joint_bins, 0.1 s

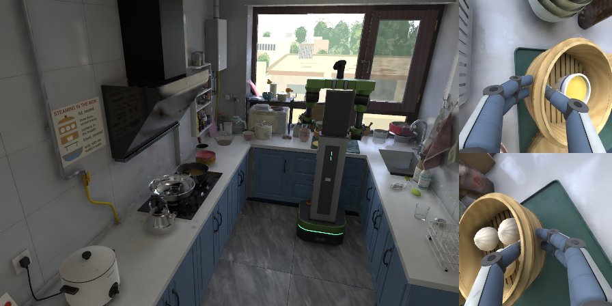R joints 16 5 88 62 -62 74, 641 -256 292, 60 7 -80, -35 -88 -34, 6, tips 0 -12 144, 12 8 146, -12 14 145. L joints 7 32 53 63 -86 62, 710 140 301, 33 -37 -87, -18 -93 33, 6, tips 0 10 144, 12 -11 146, -12 -15 146. Torso joints 716. Base. Camera -2898 259 1437, 90 23 -38, 25 -97 0

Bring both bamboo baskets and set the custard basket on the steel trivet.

128 128 128 128 128 128 0 128 128 128 128 128 128 128 128 128 128 128 128 128 128 128 0 128 128 128 128 128 128 128 128 128 128 128 128 128
